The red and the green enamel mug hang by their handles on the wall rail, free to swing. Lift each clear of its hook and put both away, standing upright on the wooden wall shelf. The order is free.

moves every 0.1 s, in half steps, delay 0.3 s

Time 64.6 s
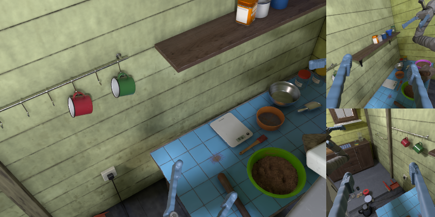C549 R597659402405529490489497599124e664708455 L512658332537507592583541463124e460731287

hold
L495504505500500498500
L486508514499498494500
L470518531500494486500
L453526550501490478500
L436538567499488470500e540586520
L422546581500486464500e550598525
L413552590500484460500e557600528
L410556595499482458500e563598527
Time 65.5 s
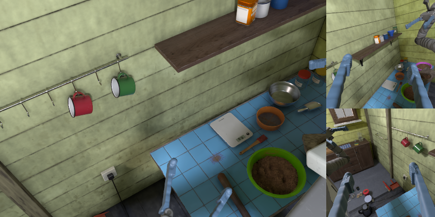C549 R597659402405529490489497599124e664708455 L508660336536505593586536465124e462736288

L406558598499480458500e563588529
L406558598499480456500e563578531
L406558598499480456500e562568533
L406560598499480456500e560560537
L406560598499480458500e557552540
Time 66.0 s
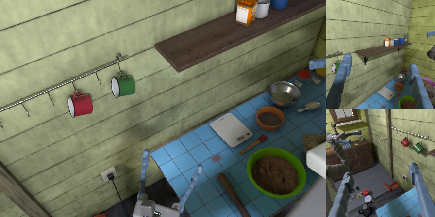C549 R597659402405529490489497599124e664708455 L491670354527496596596511474124e473756293

L406560598499482458500e554544546
L406560598499482458500e552536551
L406562598499482456500e549528555
L406562598497480456500e547522557
L406562598497480456500e544516562
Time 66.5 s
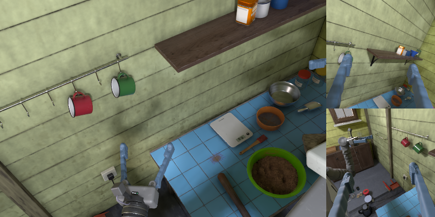C549 R597659402405529490489497599124e664708456 L473682373512491599597482486124e485768301

L408562597499480458500e540508565
L408562597499482458500e539504567
L408564597499482458500e537496569
L408564597499482458500e533490572
L408566597499482458500e529484572
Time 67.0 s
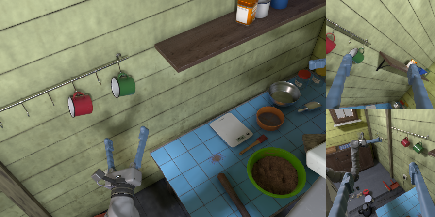C549 R597659402405529491489497599124e664708455 L454694393498490600588453498124e495772312

L410566595499480458500e517480558
L410566595499480458500e508476549
L410566595499480458500e494472539
L407566593499482458500e488466542
L410566595499482458500e482460539
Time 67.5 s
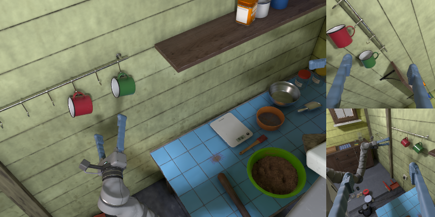C549 R597659402405529491489497599124e664708455 L436707412484493599571430507124e501771326

L408564595500480460500e479450546
L410560599498480462500e478442552
L416550596499480470500e473436549
L425538591500480476500e475432550
L439526578500482484500
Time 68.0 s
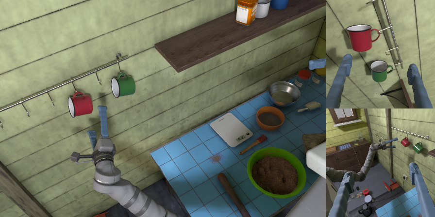C549 R597659402405529491489497599124e664708455 L418721431472501596546412514124e499764334

L455514562500486490500
L472504541499490496500
L485500521
hold
hold
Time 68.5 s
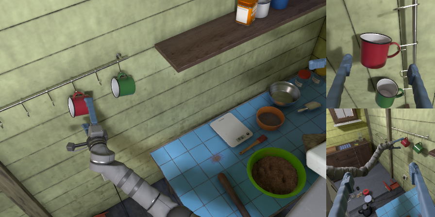C549 R597659402405529491489497599124e664708455 L404730448461506592529406519124e494752343

hold
L498498502500498500500
L493498509500496498500
L487498518500492498500
L479500532502490498500
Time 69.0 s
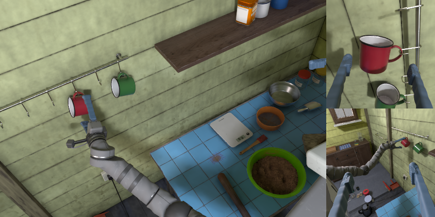C549 R597659402405529490489497599124e664708456 L402730451459507591529406520124e494749345

L473500545502488498500
L471500549500488500500
L473502547
L478502540
L483502531
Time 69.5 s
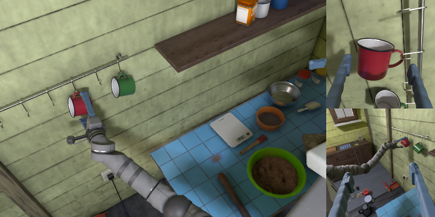C549 R597659402405529490489497599124e664708455 L399730456454507589526406521124e494744348

L489502520
L493502509
hold
L498500500500500500460
L500500500500500500460
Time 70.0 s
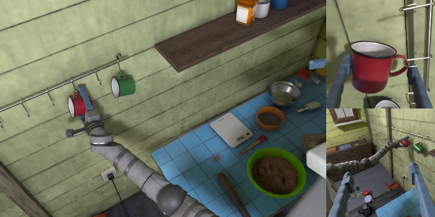C549 R597659402405529490489497599124e664708456 L395730463452507587526406522124e490732352

L500500500500500500460
L500500500500500500460
L500498500500500500490
L500498500500500500490
L500498500500500500490
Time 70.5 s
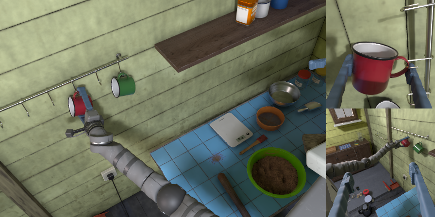C549 R597659402405529490489497599124e664708455 L395730463452507587526406522115e489731352

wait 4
L500490500
L502480498
L503470495
L505468491
L509476482500504498500
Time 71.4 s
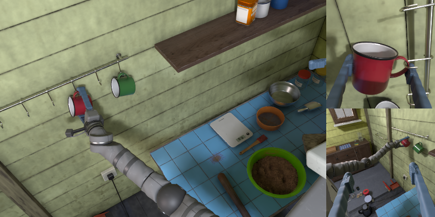C549 R597659402405529490489497599124e664708455 L395729463452507587526406522114e489731352

L514486475502506500500
L519494469502510500500e500548474
L525496464500512502500e499554466
L538488458500516502500
L557480453499520506500
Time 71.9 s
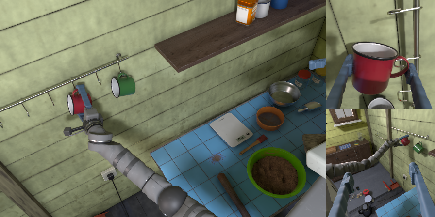C549 R597659402405529490489497599124e664708455 L396725460453507588526406521114e490734351

L585464462498520514500
L610452479498520525500
L629442496497516533500
L636438505498514537500
L637436511498512537500
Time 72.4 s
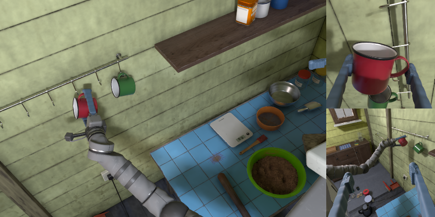C549 R596659402405529490489497599124e663709456 L406721452463506593532407519114e491746344

L638436513498512537500e536534500
L638436517498512537500e533526503
L639436521498514539500e527518506
L638442525498516539500
L638444531498516539500
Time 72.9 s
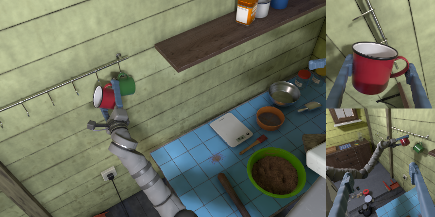C549 R597659402405529490489497599124e663709456 L433709453470500595555418517114e498757341

L638450539498518539500
L639454545498520541500
L636460552498522541500
L635464558498522541500
L632470566496524539500
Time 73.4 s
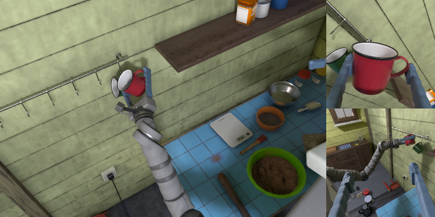C549 R597659402405529490489497599124e664708456 L461698459481495598576436512114e503759343

L631476575496526539500
L628480579496528539500
L624486584498528539500
L623488586498528539500
L619490589496528539500
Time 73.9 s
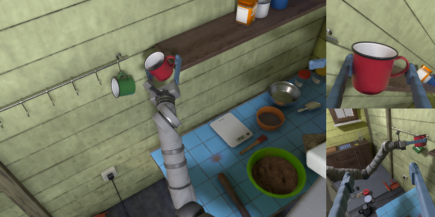C549 R597659402405529490489497599124e664708456 L487691472498494600592460499114e503754347

L616494593496526537500
L608500598497524533500
L598510606498520527500e525406559
L582516609497516521500
L560520600498510512500
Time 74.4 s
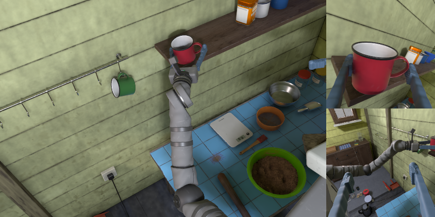C549 R597659402405529491489497599124e664708455 L512689489518498598597486482114e502741357

L542520587
L529520568499502504500
L519516554e539442530
L509510535e523458517
L501504518500498500500
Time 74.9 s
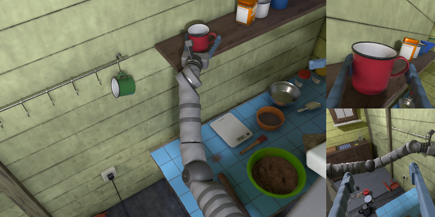C549 R597659402405529491489497599124e664708455 L526692509528502596596497472114e510724368

L499502506
hold
hold
hold
L500506500
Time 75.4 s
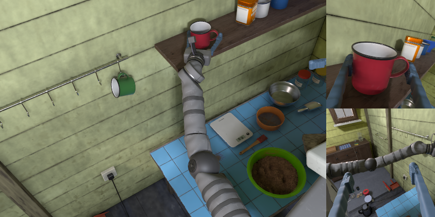C549 R597659402405529490489497599124e664708455 L528694515527502596596498473114e516716372

L500512500
L500518500
L500520500
L500516500
L500512500500500502510
hold
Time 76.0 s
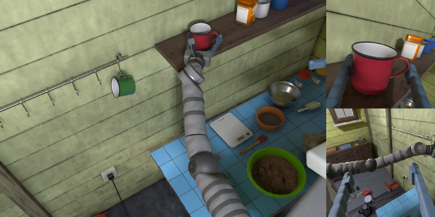C549 R597659402405529490489497599124e664708455 L528696515527502596596497473114e516717372

hold
hold
hold
hold
hold
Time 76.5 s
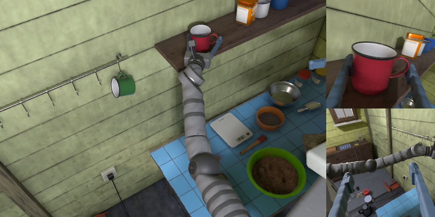C549 R597659402405529490489497599124e664708455 L528698515527502596596498473117e516719372

hold
L496500488
L492496473
L486494452
L482490434502500498500
L469488416501500494500
L453486404500498488500
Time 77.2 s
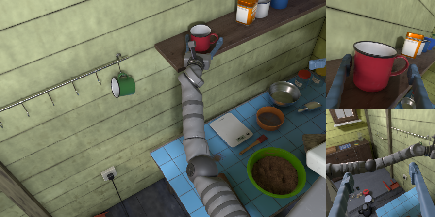C549 R597659402405529490489497599124e664708455 L527698512527502596596498473124e514720371

L429484408499494478500
L411482421499488468500
L399482437500486460500
L394482446501484457500
L393488450501482455500
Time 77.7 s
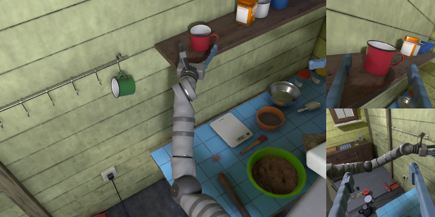C549 R597659402405529490489497599124e663709456 L518695496525501597597491476124e501732360

L393494452499482456500
L396506454499482454500e504546475
L398516455499482456500
L402532459499482456500
L405542460499482456500
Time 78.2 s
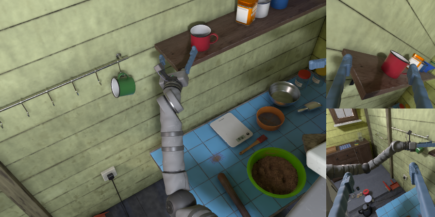C549 R597659402405529490489497599124e663709456 L498693485513495599592462487124e496741352

L405554462499482456500
L407562464501482455500
L410572466501480455500
L414580467499480454500
L414586469499480454500
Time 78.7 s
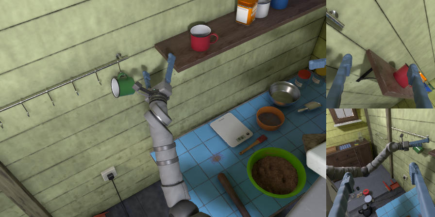C549 R597659402405529490489497599124e664709456 L478700477499495600576435497124e498750347

L414590471499482456500
L414592479499480456500
L413590487499480458500
L418578507500478464500
L425562526500478472500
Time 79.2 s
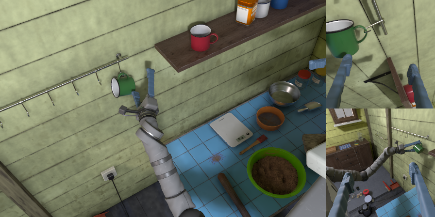C549 R597659402405529490489497599124e664708455 L460716471485497599552415506124e503760343

L445540537499482482500
L463522538498486490500
L480510527
L492502515
hold
